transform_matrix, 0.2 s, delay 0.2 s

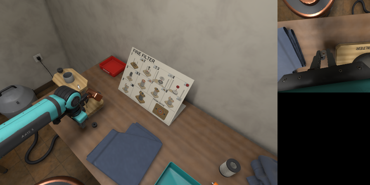R 486 29 902, 0 0 -100, 3 100 0, 19. Base. Camera 281 -432 1654, 56 33 -76, 52 -85 1
matrix: -0.999 0.032 0.000 0.486 0.032 0.999 -0.001 0.029 0.000 -0.001 -1.000 0.902; gripper: 0.019
base: 0.000 0.000 0.000

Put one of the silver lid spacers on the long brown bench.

matrix: -1.000 0.030 0.004 0.485 0.030 1.000 -0.001 0.029 -0.004 -0.001 -1.000 0.834; gripper: 0.000
